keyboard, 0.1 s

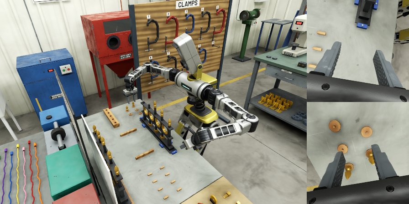R -226 881 1421, 1 100 0, -86 0 -51, 45. L 156 813 813, -31 79 53, 86 0 51, 55. Base. Camera 1019, -2 53 85, 100 4 0

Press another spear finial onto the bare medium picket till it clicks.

R> a13 f16 w12
